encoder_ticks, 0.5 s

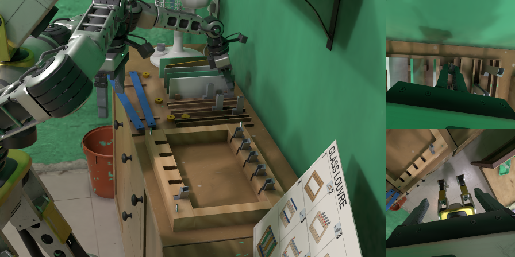R joints 125 21 -83 111 128 -96 94, 278 -24 326, 0 0 -100, 0 -100 0, 110. L joints 96 72 -117 47 -69 56 -15, 467 665 69, 33 9 -94, 25 -97 0, 13. Torso joints 374. Base. Camera 638 -1161 941, -13 86 -50, 98 18 5
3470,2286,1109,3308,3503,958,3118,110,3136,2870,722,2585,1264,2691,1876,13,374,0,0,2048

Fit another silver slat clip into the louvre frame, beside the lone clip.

3470,2287,1110,3309,3503,959,3118,110,3242,2902,734,2649,1170,2774,1933,0,374,0,0,2048
